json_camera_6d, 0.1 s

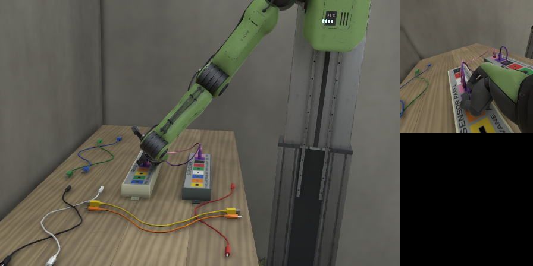R -197 104 1413, -59 52 62, 60 -23 77, 2, tips 18 34 106, 19 57 108, 6 45 63, -10 43 56. Base. Camera 543, 4 -96 -27
{"arm": {"position": [-0.197, 0.104, 1.413], "rotation": [-0.542, -0.821, 0.178, 0.601, -0.230, 0.765], "gripper": 0.002, "thumb": [0.018, 0.034, 0.106], "index": [0.019, 0.057, 0.108], "middle": [0.006, 0.045, 0.063], "ring": [-0.010, 0.043, 0.056]}, "base": [0.000, 0.000, 0.000]}

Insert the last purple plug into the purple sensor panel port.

{"arm": {"position": [-0.198, 0.105, 1.413], "rotation": [-0.544, -0.820, 0.178, 0.608, -0.239, 0.757], "gripper": 0.000, "thumb": [0.019, 0.037, 0.105], "index": [0.020, 0.054, 0.106], "middle": [0.006, 0.044, 0.063], "ring": [-0.010, 0.042, 0.056]}, "base": [0.000, 0.000, 0.001]}
